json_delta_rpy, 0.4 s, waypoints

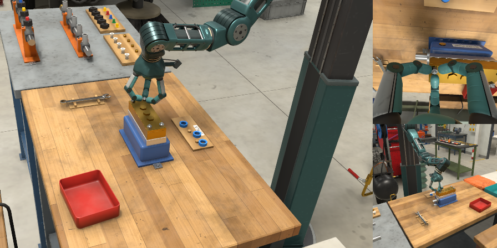R 529 168 116, 11 4 -99, 14 99 5, 15, tips 0 -16 136, 14 8 136, -13 8 136. Base. Camera 582 1321 807, -14 -82 -55, -99 10 9

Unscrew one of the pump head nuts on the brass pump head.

{"arm": {"position": {"x": -0.1, "y": -1.0, "z": -0.4}, "rotation": {"roll": 0.2, "pitch": 0.3, "yaw": 0.0}, "grip": 0.05, "thumb": {"thumb_x": 0.0, "thumb_y": 4.0, "thumb_z": 0.0}, "index": {"index_x": -4.0, "index_y": -2.0, "index_z": 0.0}, "middle": {"middle_x": 3.3, "middle_y": -1.9, "middle_z": 0.1}}, "base": {"forward": -0.1, "left": 0.0, "turn_left": 0.0}}
